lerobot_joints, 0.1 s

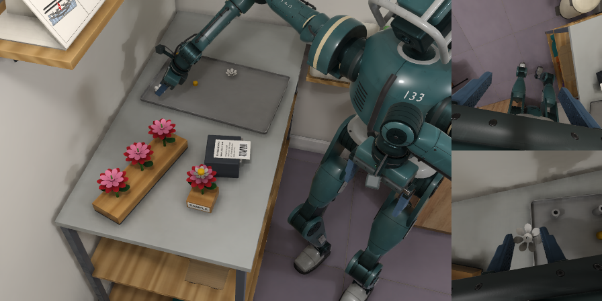R joints 39 103 -74 92 59 -37 -106, 326 -706 101, 31 -47 -82, -83 -56 1, 43. L joints 112 38 -77 104 -66 110 -108, 390 147 400, 0 0 -100, 0 -100 0, 110. Torso joints 423. Base. Camera 997 346 1197, -44 -47 -76, -73 68 0
{"right_j1.pos": 38.7, "right_j2.pos": 102.7, "right_j3.pos": -74.3, "right_j4.pos": 92.1, "right_j5.pos": 59.0, "right_j6.pos": -36.7, "right_j7.pos": -106.3, "right_grip.pos": 39, "left_j1.pos": 111.7, "left_j2.pos": 38.4, "left_j3.pos": -77.4, "left_j4.pos": 104.0, "left_j5.pos": -65.9, "left_j6.pos": 110.1, "left_j7.pos": -108.1, "left_grip.pos": 100, "t1.pos": 423.4, "forward.pos": 0.0, "left.pos": 0.0, "turn_left.pos": 0.0}

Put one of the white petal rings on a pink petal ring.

{"right_j1.pos": 40.5, "right_j2.pos": 99.7, "right_j3.pos": -67.7, "right_j4.pos": 94.0, "right_j5.pos": 59.1, "right_j6.pos": -45.2, "right_j7.pos": -108.9, "right_grip.pos": 30, "left_j1.pos": 111.7, "left_j2.pos": 38.4, "left_j3.pos": -77.4, "left_j4.pos": 103.9, "left_j5.pos": -65.9, "left_j6.pos": 110.1, "left_j7.pos": -108.1, "left_grip.pos": 100, "t1.pos": 423.3, "forward.pos": 0.0, "left.pos": 0.0, "turn_left.pos": 0.0}
